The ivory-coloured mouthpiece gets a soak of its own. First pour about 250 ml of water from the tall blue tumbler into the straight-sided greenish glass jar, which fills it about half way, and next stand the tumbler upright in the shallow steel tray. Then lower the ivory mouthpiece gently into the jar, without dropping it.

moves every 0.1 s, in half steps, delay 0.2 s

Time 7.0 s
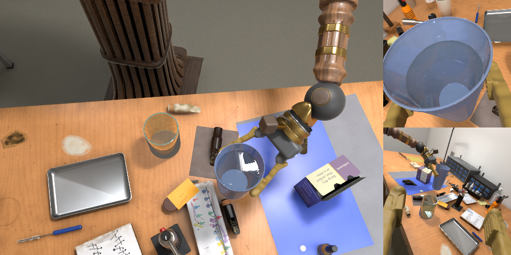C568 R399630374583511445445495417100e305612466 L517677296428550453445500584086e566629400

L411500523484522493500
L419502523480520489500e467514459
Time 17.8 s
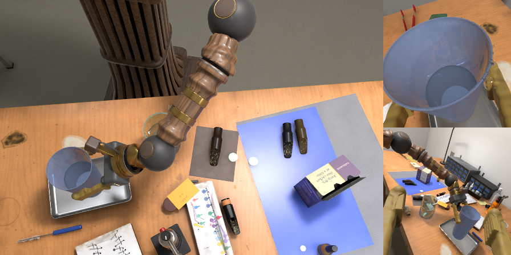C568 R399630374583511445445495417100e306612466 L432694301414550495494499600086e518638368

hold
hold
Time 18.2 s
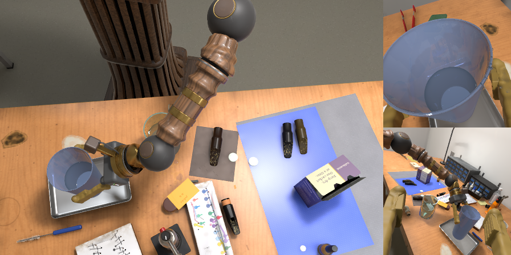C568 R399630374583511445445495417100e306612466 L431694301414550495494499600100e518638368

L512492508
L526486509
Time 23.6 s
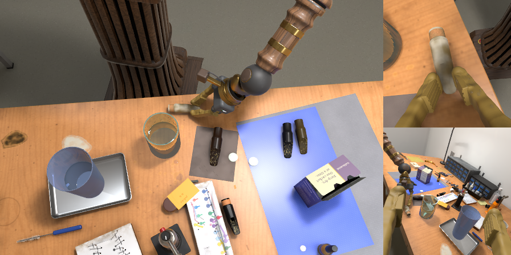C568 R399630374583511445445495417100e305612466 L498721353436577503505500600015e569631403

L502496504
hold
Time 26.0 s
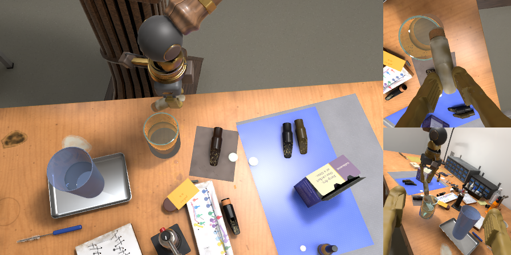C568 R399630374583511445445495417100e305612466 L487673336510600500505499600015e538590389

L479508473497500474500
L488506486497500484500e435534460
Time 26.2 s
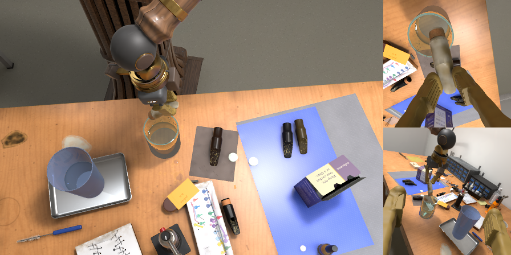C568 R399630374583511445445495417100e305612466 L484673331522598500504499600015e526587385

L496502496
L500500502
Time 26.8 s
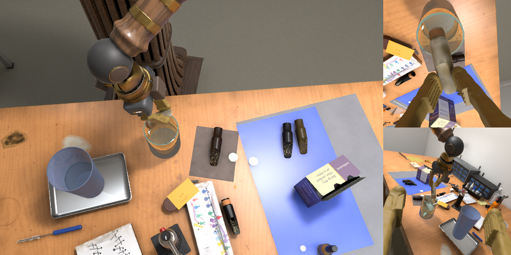C568 R399630374583511445445495417100e305612466 L482674328531595499504500600015e516589381

hold
L502500504
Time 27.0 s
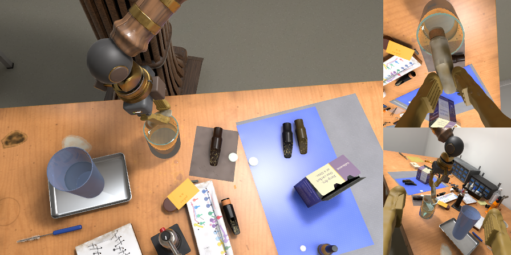C568 R399630374583511445445495417100e305612466 L482674328531595499504500600015e516589381

hold
hold
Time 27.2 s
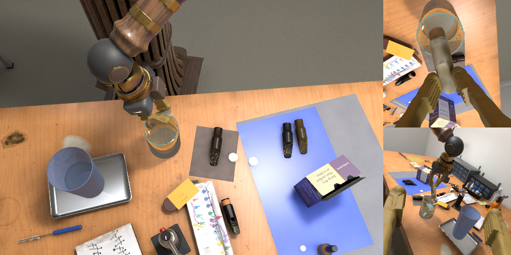C568 R399630374583511445445495417100e305612466 L482674328531595499504500600015e516589381

L502504504
L502510504
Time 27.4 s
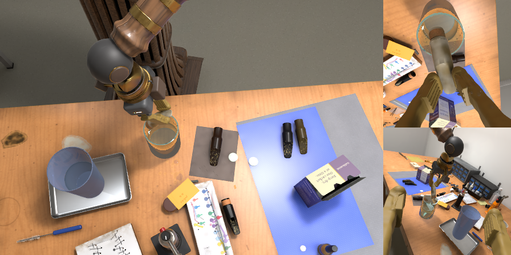C568 R399630374583511445445495417100e305612466 L482674328531595499504500600015e516589380

L502526504
L502542504
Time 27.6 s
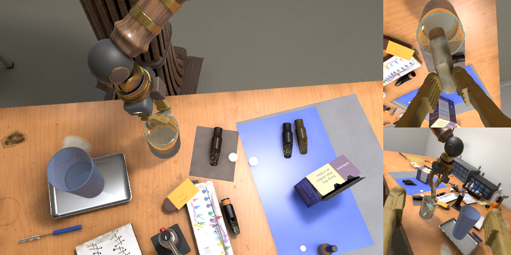C568 R399630374583511445445495417100e305612466 L482675328531595499504500600015e516589380

L502558504
L500566504
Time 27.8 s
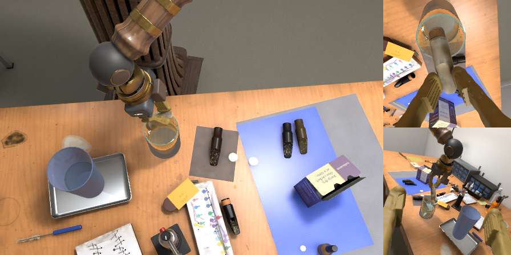C568 R399630374583511445445495417100e305612466 L482677328531595499504500600015e516589380

L500566504e477560465
L502562506
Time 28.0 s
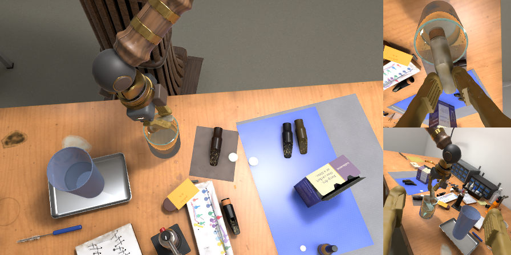C568 R399630374583511445445495417100e305612466 L482682328531595499504500600015e515591379

L502554506
L502548504
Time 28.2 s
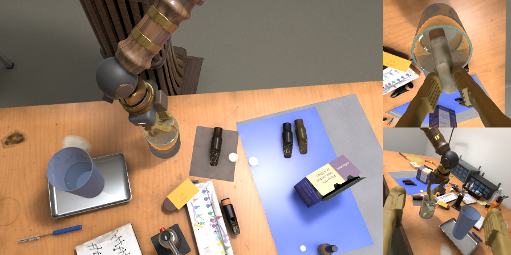C568 R399630374583511445445495417100e305612466 L482688328531595499504500600015e513594377

L500542504
L500540504
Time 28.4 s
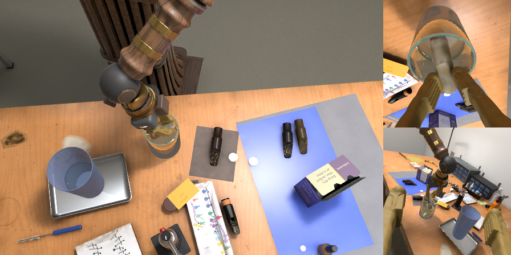C568 R399630374583511445445495417100e305612466 L482693328531595499504500600015e513597375

L502538504
L502536504
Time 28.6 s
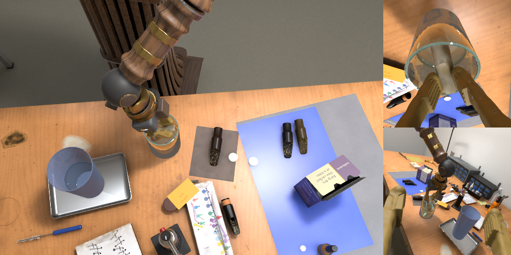C568 R399630374583511445445495417100e305612466 L482697328531595499504500600015e512599374

L502532504
L500526504
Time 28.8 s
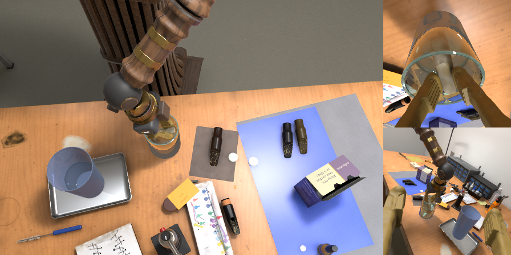C568 R399630374583511445445495417100e305612466 L482701328531595499504500600015e511601373

L500520504
L500514504e489542484
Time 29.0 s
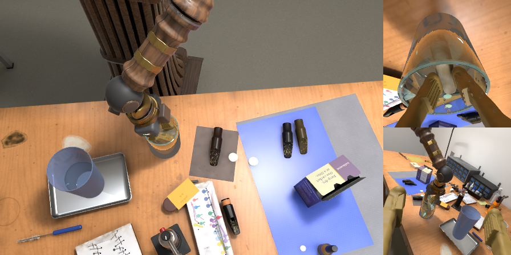C568 R399630374583511445445495417100e305612466 L482704328531595499504500600015e510602372

L502508504e492538486
L502504504
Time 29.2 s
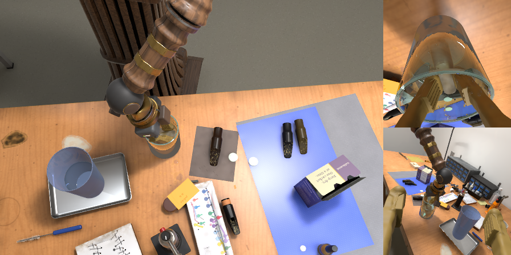C568 R399630374583511445445495417100e305612466 L482706328531595499504500600015e510603372

hold
hold
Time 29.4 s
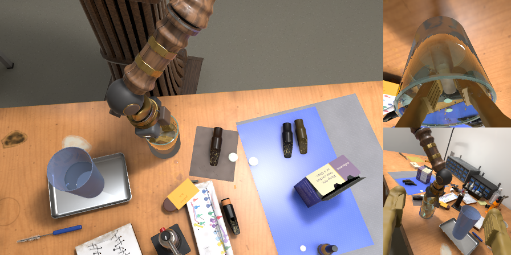C568 R399630374583511445445495417100e305612466 L482706328531595499504500600015e510605372

L502500504500500500510
L502500504500500500506
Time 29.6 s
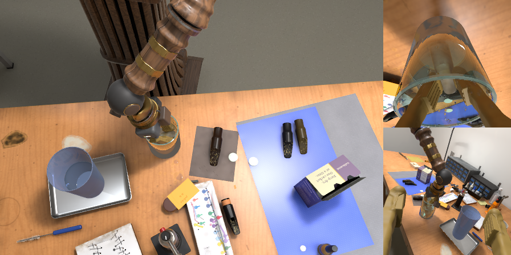C568 R399630374583511445445495417100e305612466 L482706328531595499504500600015e510605372

hold
hold
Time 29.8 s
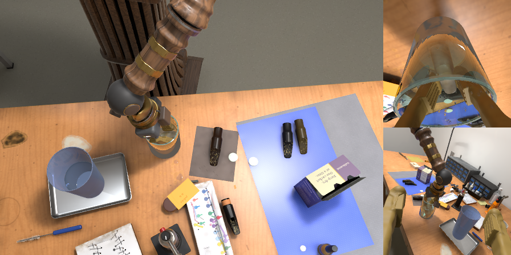C568 R399630374583511445445495417100e305612466 L482707328531595499504500600024e510605371

hold
hold
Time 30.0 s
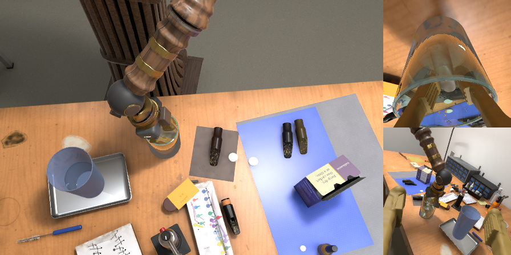C568 R399630374583511445445495417100e305612466 L482707328531595499504500600021e510605371

hold
L500494504
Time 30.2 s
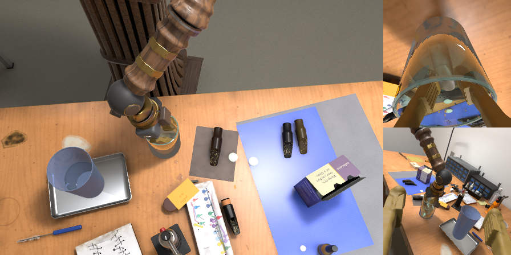C568 R399630374583511445445495417100e305612466 L482707328531595499504500600021e510605371

L500490504
L500476504
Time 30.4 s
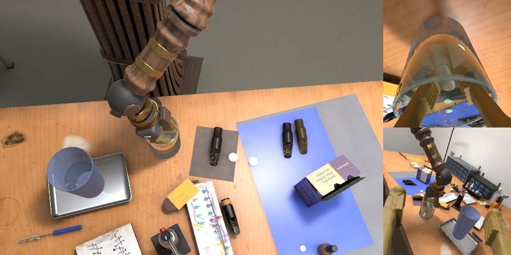C568 R399630374583511445445495417100e305612466 L482707328531595499504500600021e510605371

L502464504
L502446504
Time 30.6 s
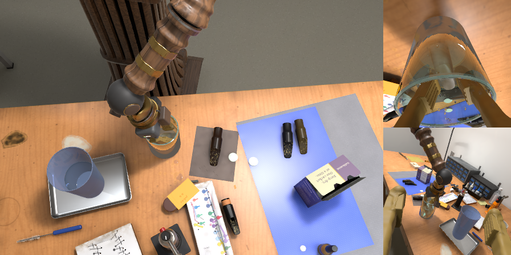C568 R399630374583511445445495417100e305612466 L482706328531595499504500600021e510605372

L502432504
L502414506e502482508
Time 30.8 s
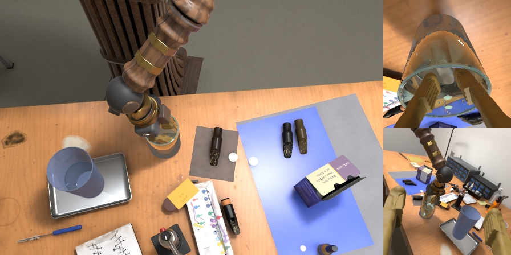C568 R399630374583511445445495417100e305612466 L482703328531595499504500600021e511603372

L502402508e504478512
L505394518500500500500e509472516
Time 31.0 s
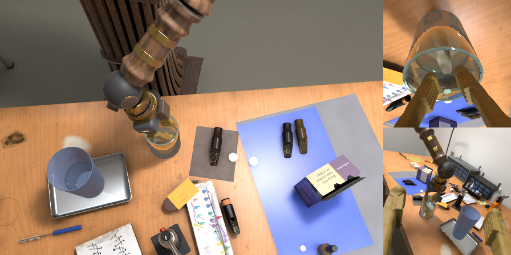C568 R399630374583511445445495417100e305612466 L482697328531595499504500600021e512600374

L505394532e509466522
L510400554e515460528
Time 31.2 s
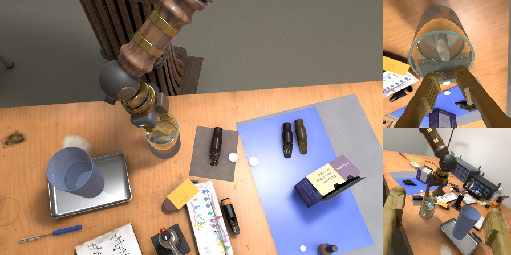C568 R399630374583511445445495417100e305612466 L482688328531595499505500600021e514596376

L510410572e519460531
L512422576e519466529
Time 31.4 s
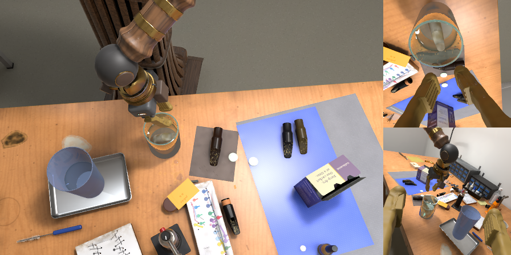C568 R399630374583511445445495417100e305612466 L483679331530595498505500600021e516591379

L512436570500500500540
L510456552502500500540
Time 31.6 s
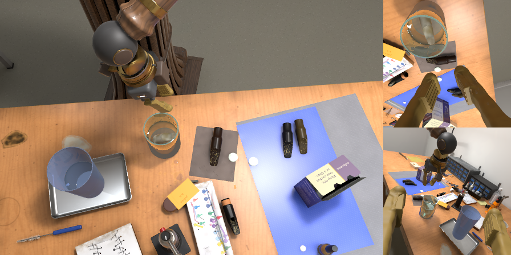C568 R399630374583511445445495417100e305612466 L484672337530595498505501600021e520585384

L505474534502500500540
L503488518502498498540
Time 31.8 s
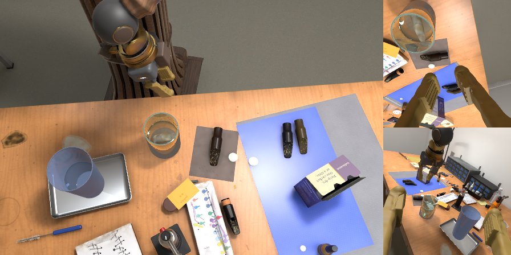C568 R399630374583511445445495417100e305612466 L485666343530595498505501600027e523581388

L502496508500498498540
L502498504500500498526
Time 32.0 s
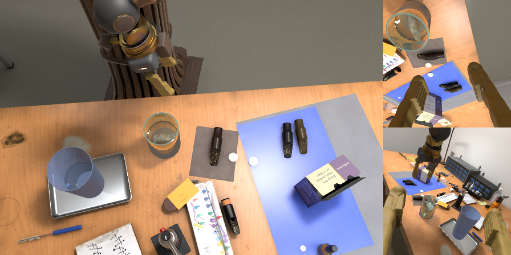C568 R399630374583511445445495417100e305612466 L485664345530595498505500600064e525579391

L502498504500500500500
hold
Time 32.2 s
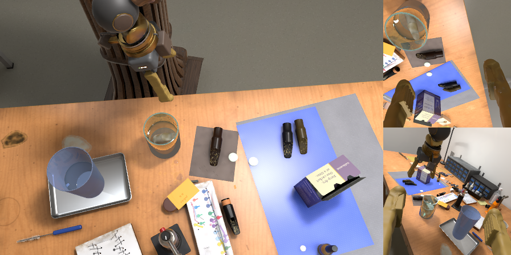C568 R399630374583511445445495417100e305612466 L485664345531595498504500600099e525579391

hold
hold
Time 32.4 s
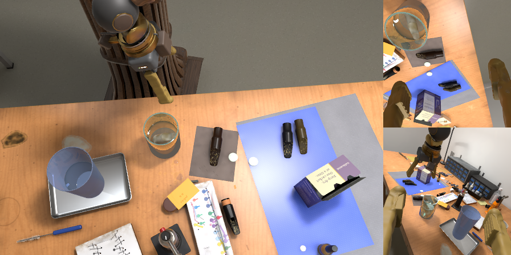C568 R399630374583511445445495417100e305612466 L485664345531595499505500600100e525579391

hold
hold
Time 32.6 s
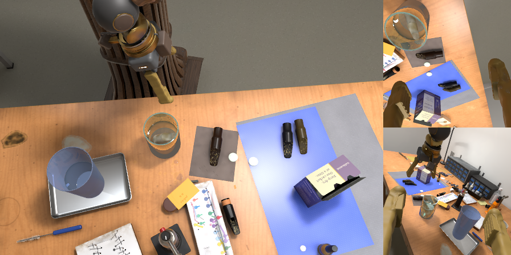C568 R399630374583511445445495417100e305612466 L485664345531595499505500600100e525579391

hold
hold
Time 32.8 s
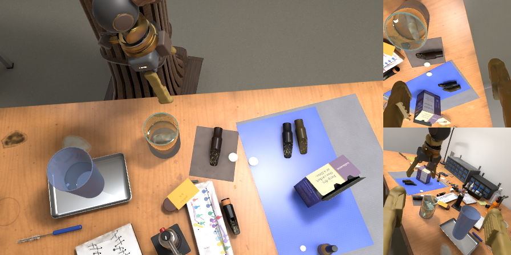C568 R399630374583511445445495417100e305612466 L485664345531595499504500600100e525579391

hold
hold
